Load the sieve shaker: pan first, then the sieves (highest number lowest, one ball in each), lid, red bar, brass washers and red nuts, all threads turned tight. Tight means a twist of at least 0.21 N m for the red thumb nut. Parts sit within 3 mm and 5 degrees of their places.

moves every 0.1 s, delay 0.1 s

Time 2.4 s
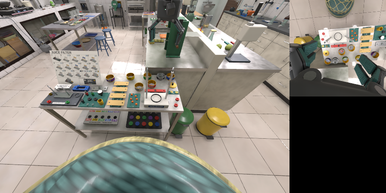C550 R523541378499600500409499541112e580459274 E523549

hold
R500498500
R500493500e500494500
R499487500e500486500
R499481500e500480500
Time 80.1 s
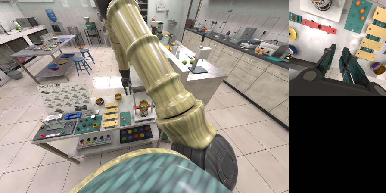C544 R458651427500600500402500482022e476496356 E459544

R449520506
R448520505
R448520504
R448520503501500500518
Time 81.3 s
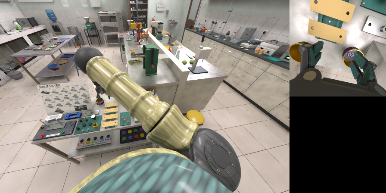C544 R391676433501600500402501482094e442542353 E459544

R464513505
R474510504
R487505502
hold
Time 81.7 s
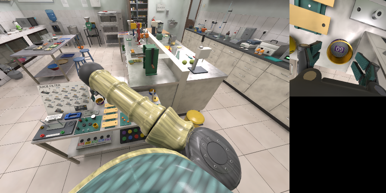C544 R377682435501600500402501482095e438559353 E459544

hold
hold
hold
hold
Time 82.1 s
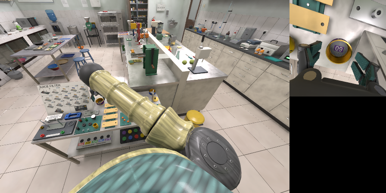C544 R377682435500600500402500482095e438560354 E459544

hold
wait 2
R498507499
R497514499
R498517499
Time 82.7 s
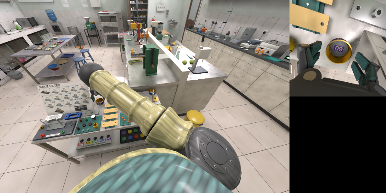C544 R377682435500600500402500482095e438560354 E459544

R500515499
R500510499
R500506499
R500503500
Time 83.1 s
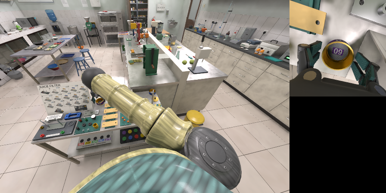C544 R376689435500600500402500482095e438566354 E459544

hold
hold
R500499499500500500460
R500500499500500500460
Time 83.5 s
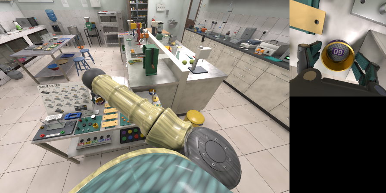C544 R376690435500600500402500482095e438567355 E459544

R500500500500500500460
R500500500500500500460
R500499500500500500490
R500495500500500500490
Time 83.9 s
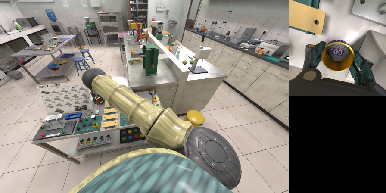C544 R376690435500600500402500482078e438567355 E459544

R500489500500500500490
R500481499
R502476499
R510472499e499471495
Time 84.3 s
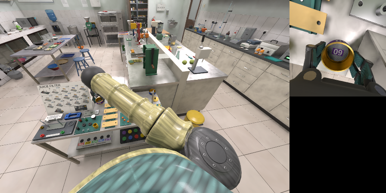C544 R376686434500600500402500482078e438563354 E459544

R521473498
R532473497
R540473497
R545473496
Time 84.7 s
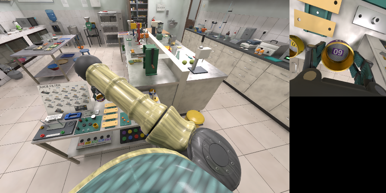C544 R384675434500600501402500482078e439547352 E459544

R549474496
R551476495
R552477495
R552479495
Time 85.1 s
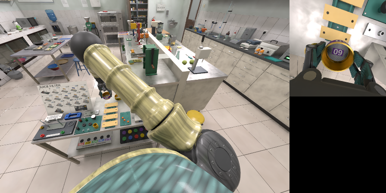C544 R405664432499600501402500482078e447527352 E459544

R552480495
R552480494e524467500
R552480493e525468500
R552481492e527469501
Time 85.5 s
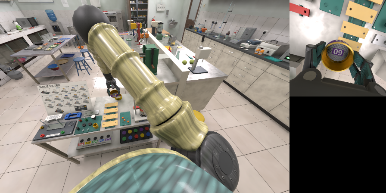C544 R427655430500600501402500482078e458511352 E459544

R553482491e529470501
R553483490e529472500
R552483489499500500500e530473499
R552484487
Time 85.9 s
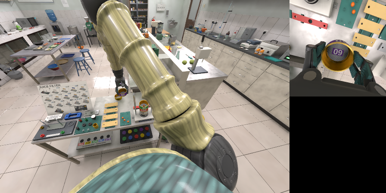C544 R449648426500600501402500482078e470497352 E459544

R552485485
R550486482
R548487478
R543489475
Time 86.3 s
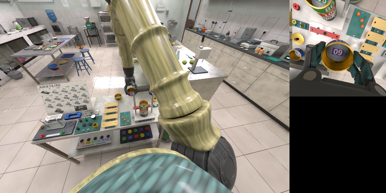C544 R472642419499600500402499482078e485486351 E459544

R539492473
R533495472
R529498473
R522500476
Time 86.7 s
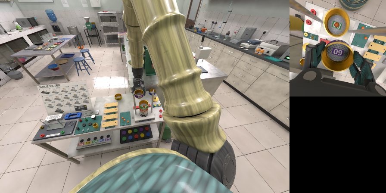C544 R488638408499600501402500482078e496477347 E459544

R515500481
R508500490
hold
R500499500
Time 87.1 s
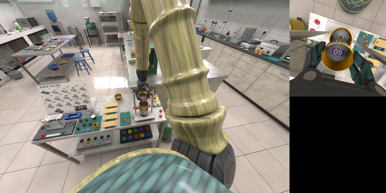C544 R496638400500600500402500482078e501474346 E459544

hold
hold
hold
hold
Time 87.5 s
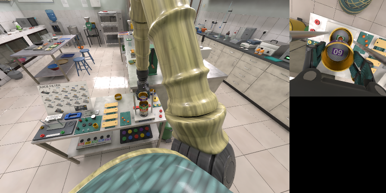C544 R496638400500600500402500482078e501473346 E459544

hold
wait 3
R501502492
R502504484
R502505481
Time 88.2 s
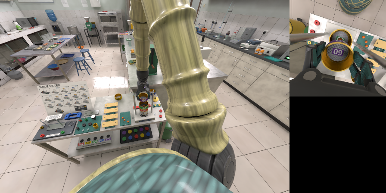C545 R496639398500600500402500482078e501473345 E459544

R502506482
R502507487
R501507492
R500505497
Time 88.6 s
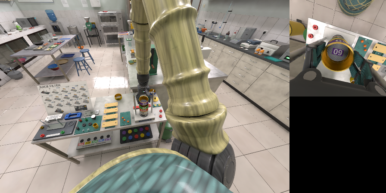C544 R497642392500600500402500482078e502473346 E459544

R500503499
R500502500
R500502500
R500502499
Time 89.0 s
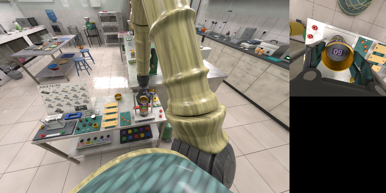C544 R497644391500600500402500482078e502474347 E459544

R500502499
R500503499
R500504500
hold
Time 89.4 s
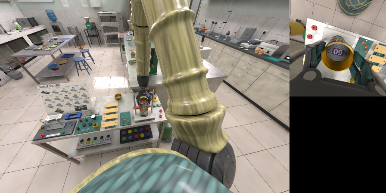C544 R497645391500600500402500482078e502475348 E459544

hold
hold
hold
hold
R500500499500500500510
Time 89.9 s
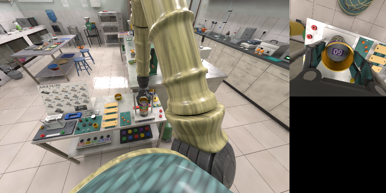C544 R497645391500600500402500482078e501476349 E459544

R500500499500500500508
hold
hold
R500497500
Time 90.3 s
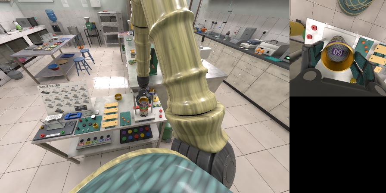C544 R497646391500600500402500482086e501476349 E459544

R500491500
R500484500
R499478499
R500477494500501500481
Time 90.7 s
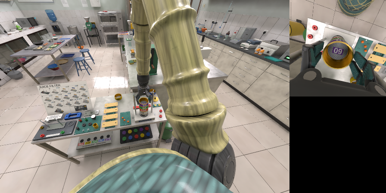C544 R497642391500600500402500482086e502473346 E459544

R503480486
R504485478500502500461
R502490472500504500500
R499496469500505500474
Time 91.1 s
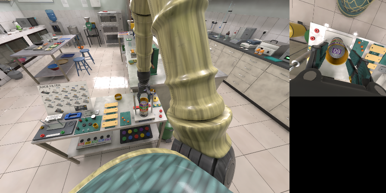C544 R498634386500600500401500484054e503466336 E459544

R495502469500506500500
R492509471499507500500
R488516474499508500500
R483524479500508500500
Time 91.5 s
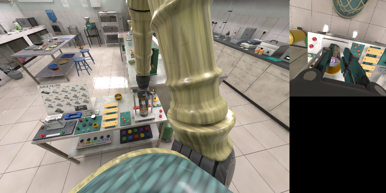C544 R497634373500600500400500493028e501464331 E459544

R478529485500508500500
R474533491500509500500
R472537496500510500500
R471540500500510500500
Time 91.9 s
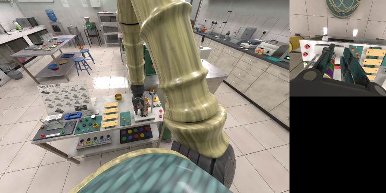C544 R487646366500600500400500506028e492472338 E459544

R470540503500509501500
R469540506500509501500
R470539508500509501500
R472537509500508500500
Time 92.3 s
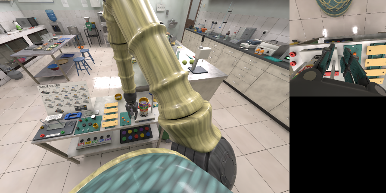C544 R475664367500600500402500521028e479488349 E459544

R475533510500507500500
R478529509501506501500
R483523509501505501500
R490515507
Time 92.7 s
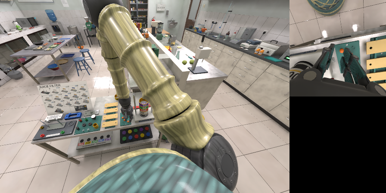C544 R464679371501600500405501531028e468502355 E459544

R495506503500501500500
R499500500
hold
hold
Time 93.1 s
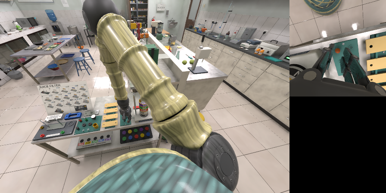C544 R461683373501600500406501534028e465506356 E459544

hold
hold
hold
hold
hold
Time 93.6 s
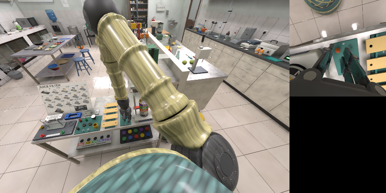C544 R461683373500600500406500534028e466506356 E459544

hold
R500499500
hold
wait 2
R500506500
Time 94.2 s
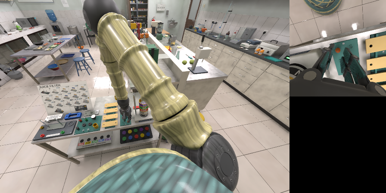C544 R461682373500600500406500534028e466506356 E459544

R500512499
R500514499
R500512500
R500508500
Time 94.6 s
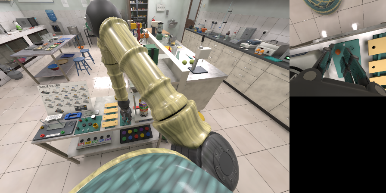C544 R461687373501600500406501534028e465510358 E459544

R500505499
hold
hold
R500500500500500500472
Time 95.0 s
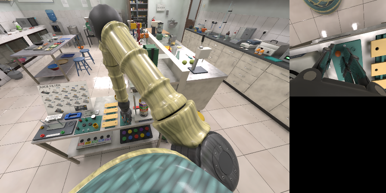C544 R461689373500600500406500534028e466512360 E459544

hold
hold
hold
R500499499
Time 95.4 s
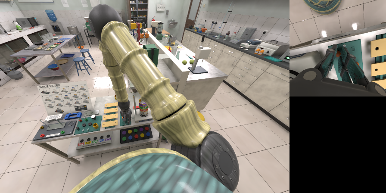C544 R461689373500600500406500534014e466512360 E459544

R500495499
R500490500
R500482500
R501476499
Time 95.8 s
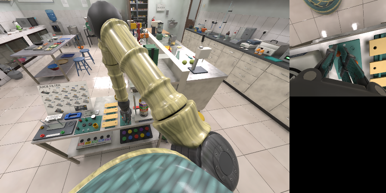C544 R461686373500600500406500534014e466510359 E459544

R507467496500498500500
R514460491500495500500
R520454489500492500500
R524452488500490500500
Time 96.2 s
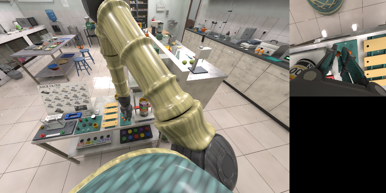C544 R465671371500600500404500529015e470497352 E459544

R526452488500488500500
R527453490499487499500e523459466
R528453494499487499500e523461463
R528453498499488499500e525463463
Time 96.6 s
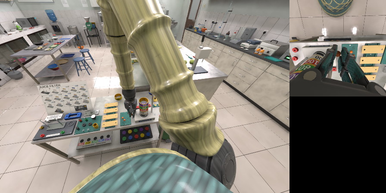C544 R476651366500600500401500511014e481478340 E459544

R528456504500488500500e526468467
R528461512500488500500e525474473
R525471522500490499500e522484486
R522480531500492499500e518493499
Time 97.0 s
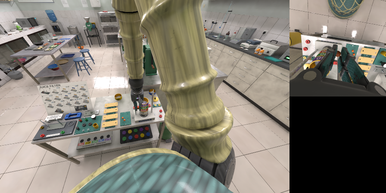C544 R488633369499600500400499494014e494464326 E459544

R518492538500493499500
R515502540500494499500
R511511538500495499500
R507518532
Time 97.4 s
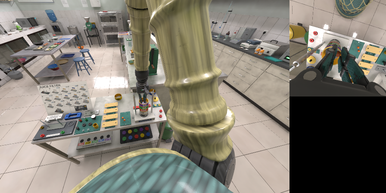C544 R496630385500600500401500484014e501464330 E459544

R503523518501499500500
R501525506
R500523500
R499519499
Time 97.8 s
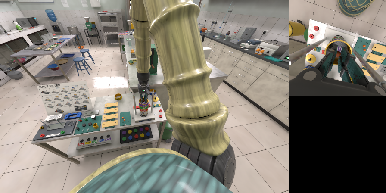C544 R498640391500600500402500483014e502471343 E459544

R499515499
R500510499
R500506499
R500503499
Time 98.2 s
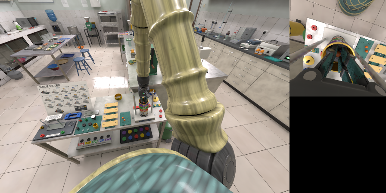C544 R498646391500600500402500483014e501476349 E459544

R500502500
hold
hold
R500500500
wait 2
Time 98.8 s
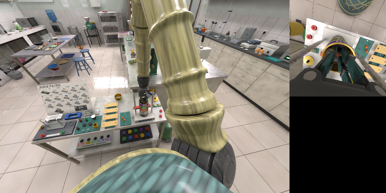C544 R498646391500600500402500483014e501476349 E459544

hold
R500500500500500500510
R500500500500500500508
hold
hold
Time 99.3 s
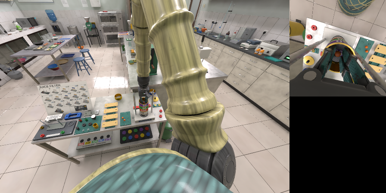C544 R498646391500600500402500483022e501476349 E459544

R499498500
R499493499
R500487499
R500481499
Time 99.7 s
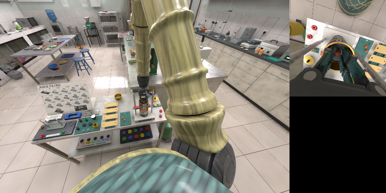C545 R497644391500600500402500483022e501475348 E459544

R500477499
R500474500
R498477503
R494483511
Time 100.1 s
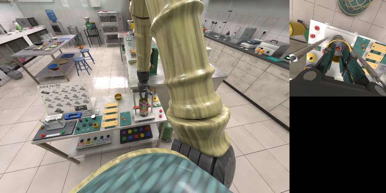C544 R497634392500600500402500483022e502469340 E459544

R489492520
R483499528
R479505533
R475511536
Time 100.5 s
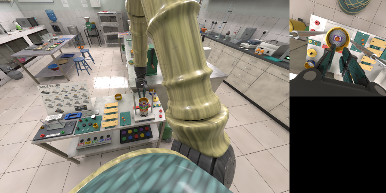C544 R492632401500600500402500483022e499469339 E459544

R472515538
R469520538
R467523538
R466525536
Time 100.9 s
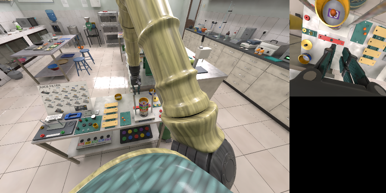C544 R480639417500600499402500483022e491480349 E459544

R465525534
R463527532e473538519
R462528529501500500518e473539517
R461530527e475540516
